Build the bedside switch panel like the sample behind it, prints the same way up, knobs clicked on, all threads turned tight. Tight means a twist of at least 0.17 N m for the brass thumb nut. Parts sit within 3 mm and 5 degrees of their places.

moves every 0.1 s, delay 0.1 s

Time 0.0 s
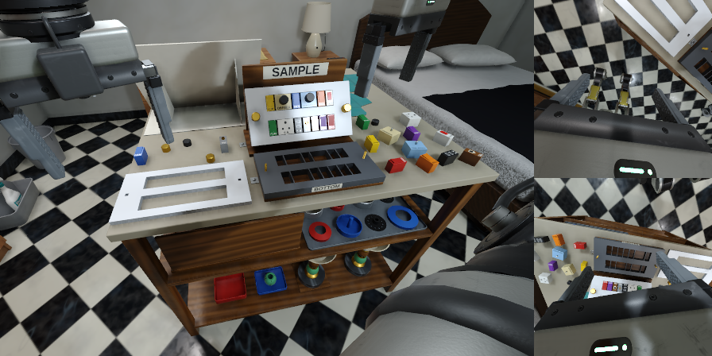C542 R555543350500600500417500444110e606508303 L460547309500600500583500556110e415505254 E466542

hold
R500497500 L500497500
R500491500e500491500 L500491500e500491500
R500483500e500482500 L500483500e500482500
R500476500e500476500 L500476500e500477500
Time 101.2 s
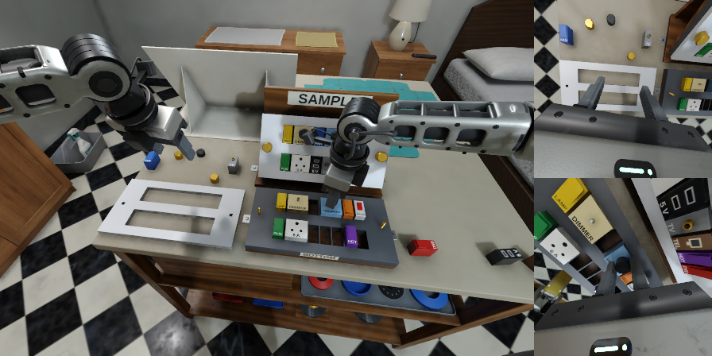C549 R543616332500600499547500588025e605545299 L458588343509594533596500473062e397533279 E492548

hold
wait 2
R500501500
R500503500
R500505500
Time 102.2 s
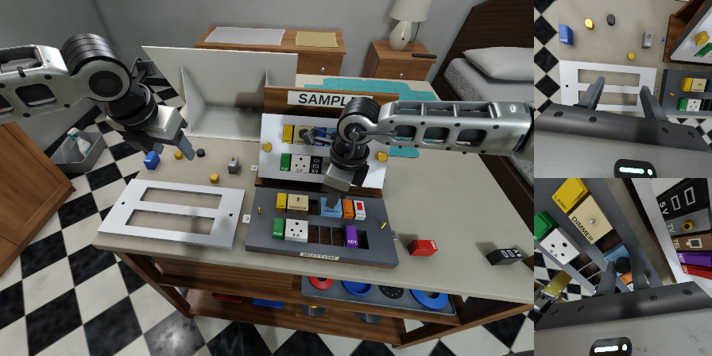C549 R543616332500600500547500588025e605545299 L458588343509594533596500473062e397533279 E492548

R500495500
hold
R500499500
hold
R500500500
R500502500
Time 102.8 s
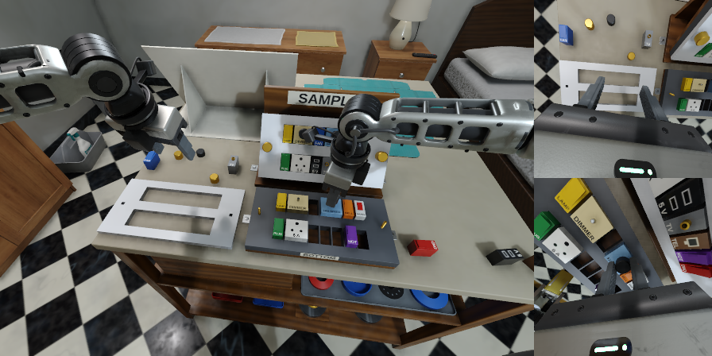C549 R543615332500600500547500588025e605544298 L458588343509594533596500473062e397533279 E492548

R499505500
R499506500
R500506500
R500507500
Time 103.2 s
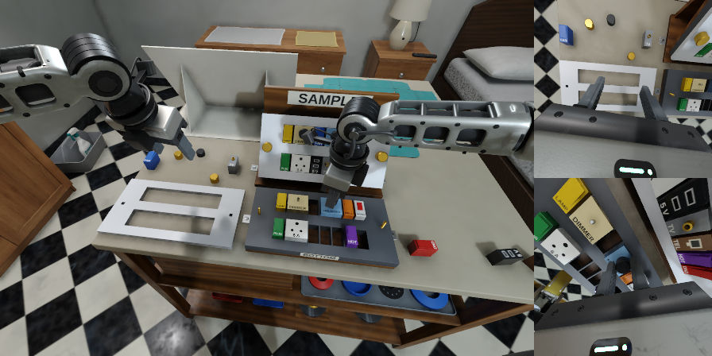C549 R543616332500600500547500588025e605545298 L458588343509594533596500473062e397533279 E492548

hold
R500500501
hold
R500500500
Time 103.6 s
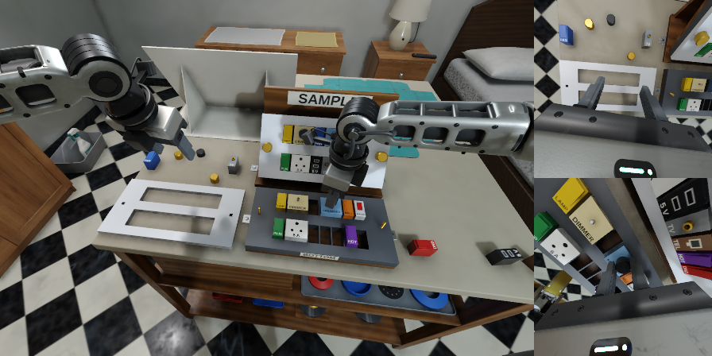C549 R543616332500600500547500588025e605545299 L458588343509594533596500473062e397533279 E492548

R500501499
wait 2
R500501500
R500503500
R500504500
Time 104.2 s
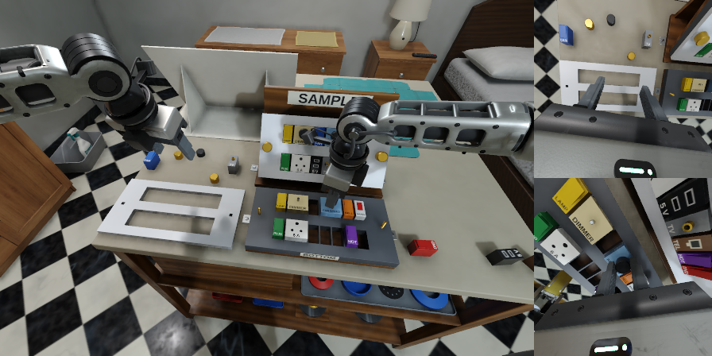C549 R543616332500600500547500588025e605545298 L458588343509594533596500473062e397533279 E492548

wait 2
R500505500
hold
R500504500
R501504500
hold
R499504499
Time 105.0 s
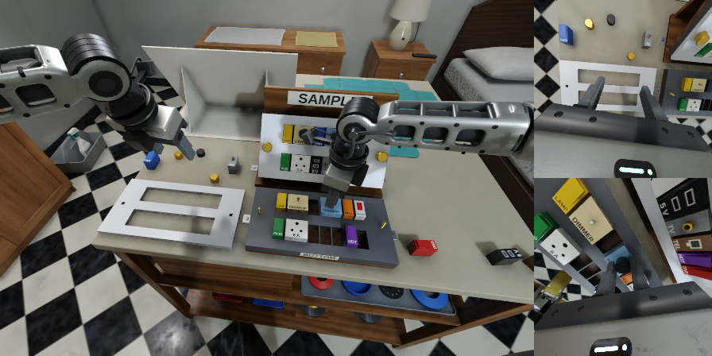C549 R543616332500600500547500588025e605545299 L458588343509594533596500473062e397533279 E492548

R500501500
R501500500
R501502501
R500505501
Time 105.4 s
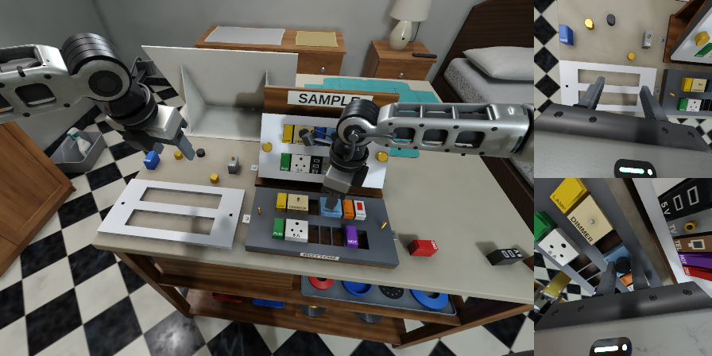C549 R543617332500600500547500588025e605545298 L458588343509594533596500473062e397533279 E492548

R500505500501500500500
R500506500
R500507500500500501500
hold
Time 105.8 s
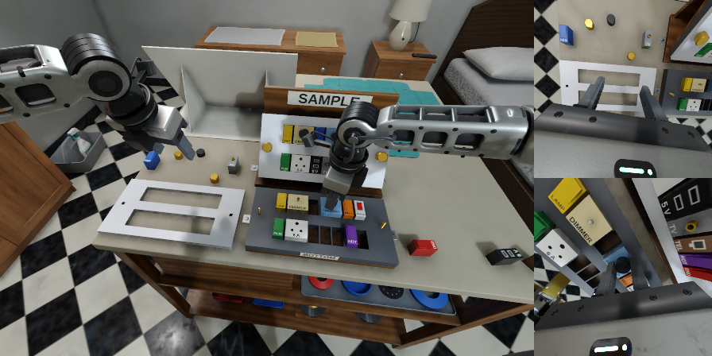C549 R543618332500600501547499588025e605546298 L458588343509594533596500473062e397533279 E492548

R500506500
R501505500
R501505499
R501504499
R500500501
hold
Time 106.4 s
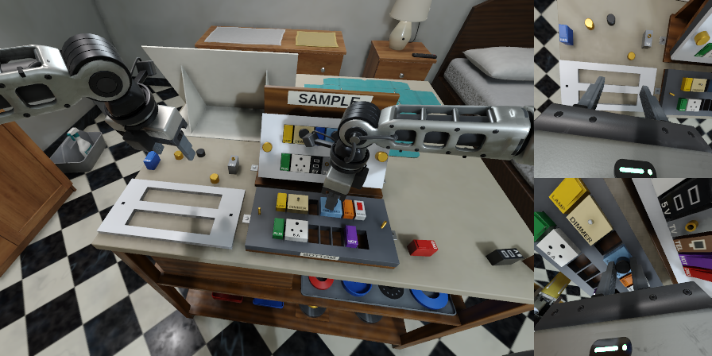C549 R543618332499600501547500588025e605546298 L458588343509594533596500473062e397533279 E492548

hold
hold
hold
R500504500
R500508500
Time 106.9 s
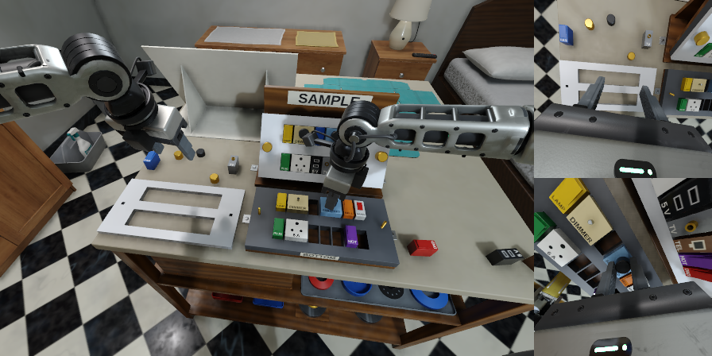C549 R543618332499600500547500588025e605546298 L458588343509594533596500473062e397533279 E492548

R500511500
R500515500
R501517500
R501519500
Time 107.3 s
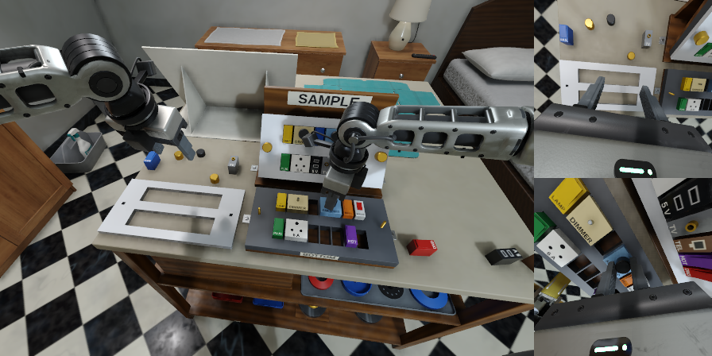C548 R543618333499600501547500588025e605546299 L458588343509594533596500473062e397533280 E492548

R501519500
R501515501
R501506500
R501499500
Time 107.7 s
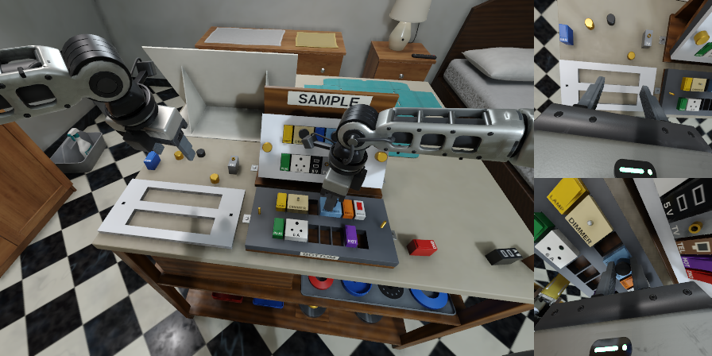C548 R543619333499600500547500588025e605547299 L458588343509594533596500473062e397533280 E492548

R501497500
hold
R500498501
hold
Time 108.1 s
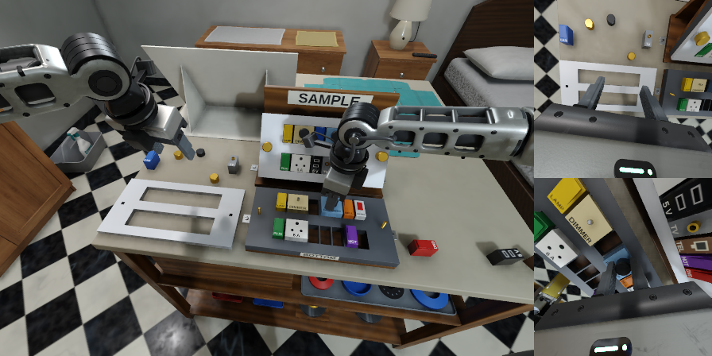C549 R543619332499600500547500588025e605546298 L458588343509594533596500473062e397533279 E492548

hold
L500501500
R500500501501500500521
hold
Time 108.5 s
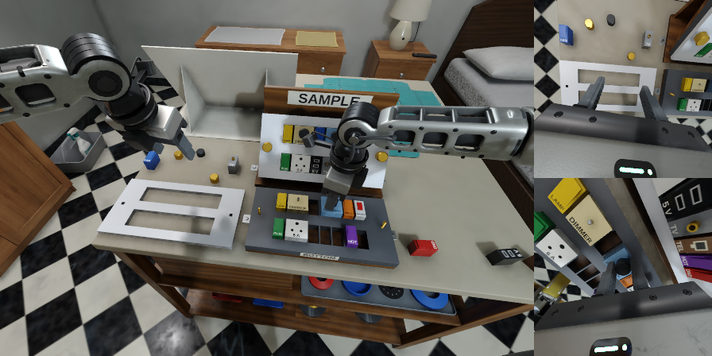C549 R543619332499600500547500588027e605546298 L458588343509594533596500473062e397533279 E492548

hold
R500500499
R501494499
R503484500
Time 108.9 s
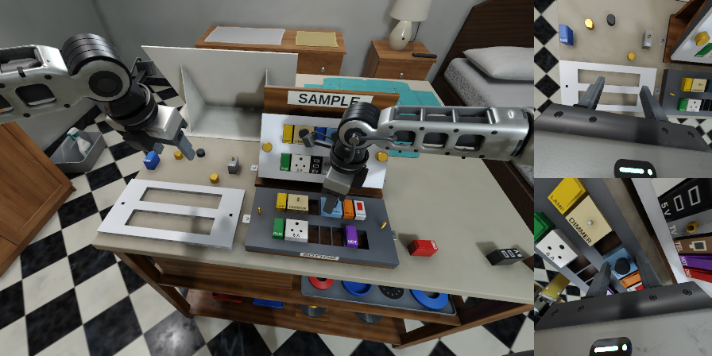C549 R543618332499600501547500588046e605546298 L458588343509594533596500473062e397533279 E492548

R511474501
R523469503
R529473503499500499500
R528483503
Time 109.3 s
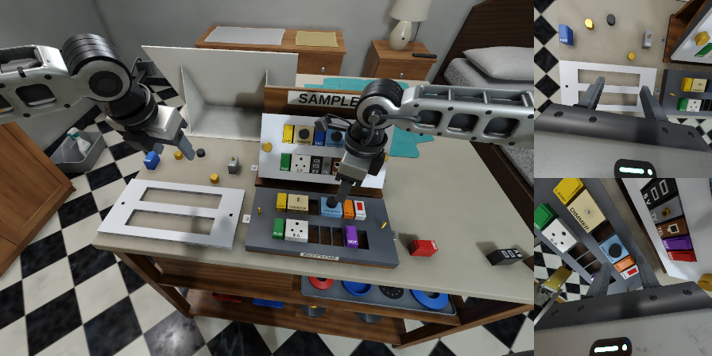C549 R550607333499600501547499588046e609542295 L458588343509594533596500473062e397533279 E492548

R519492502
hold
R502500500
R500500500
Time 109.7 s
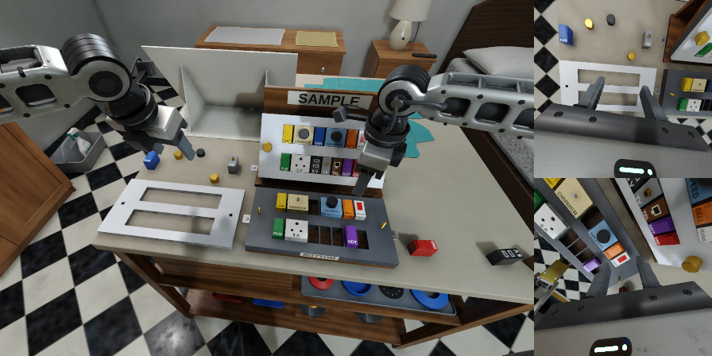C549 R556604333500600500547500588046e614540291 L458588343509594533596500473062e397533279 E492548

hold
B500500497
B500500487
B500500472
L501500500 B500500457
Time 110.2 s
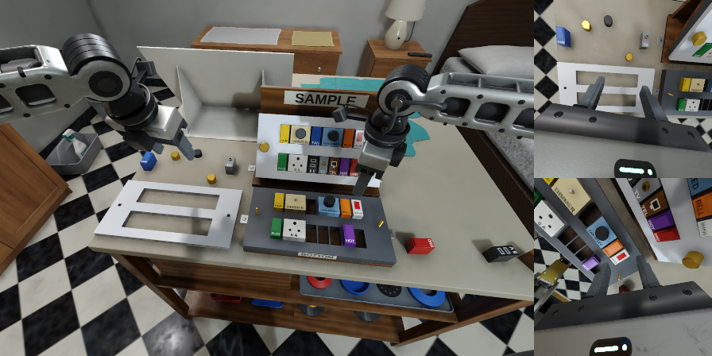C549 R557604333500600500547500588046e613540292 L458588343509594533596500473062e397533278 E492548

R502500500 L502500500 B500500444
B500500435
R501500499 B500500429
B500500426
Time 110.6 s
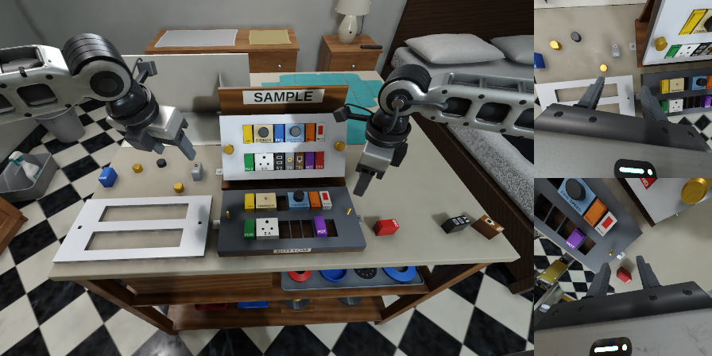C549 R557604333500600500547500588046e612540293 L458588343509594533596500473062e396533276 E492548

B500500426
L501500501 B500500429
B500500436
L500500500 B500500446
